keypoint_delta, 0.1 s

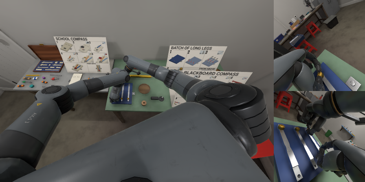R -126 675 442, -12 99 -8, -84 -14 -52, 0, tips 35 77 94, 30 110 121, 6 40 65, -13 38 59. L -169 671 294, 1 100 -1, 28 0 96, 2, tips 17 -33 107, 25 -57 109, 6 -45 63, -14 -43 57. Base. Head -24 61. Camera 696, 0 88 48, 100 0 0

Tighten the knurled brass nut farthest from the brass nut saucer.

R500502500501500500501500500t500500500i500497501m500499500r500500500 L501501500501500494496500505t501494498i499508496m500501500r500501501 B500500500
